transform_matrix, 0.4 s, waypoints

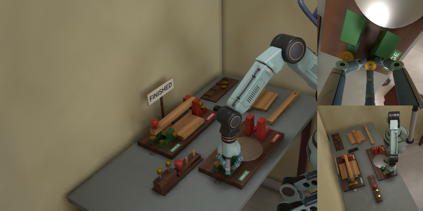R 337 386 56, 0 0 -100, -92 38 0, 20, tips 0 -17 146, 16 9 146, -16 9 146. Base. Camera 65 1613 1150, 35 -78 -52, -93 -36 -9
matrix: -0.384 -0.923 -0.002 0.337 -0.923 0.384 -0.001 0.386 0.002 0.001 -1.000 0.056; gripper: 0.020; thumb: 0.000 -0.017 0.146; index: 0.016 0.009 0.146; middle: -0.016 0.009 0.146
base: 0.000 0.000 0.000

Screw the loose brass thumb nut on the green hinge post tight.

matrix: -0.465 -0.885 -0.002 0.337 -0.885 0.465 -0.002 0.385 0.002 0.001 -1.000 0.057; gripper: 0.006; thumb: 0.000 0.003 0.134; index: -0.010 -0.007 0.127; middle: 0.010 -0.005 0.128
base: -0.001 0.000 0.000
